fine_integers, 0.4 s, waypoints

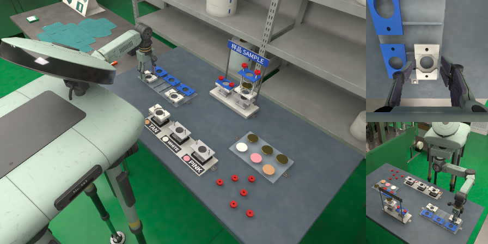R 719 308 44, 0 0 -100, -98 21 0, 63. Base. Camera -110 -538 899, 55 40 -73, 59 -81 0
71907,30755,4420,19797,-24388,-61,6344,0,0,0

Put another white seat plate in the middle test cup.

71961,30720,3342,19791,-24393,-38,6344,-3,24,2
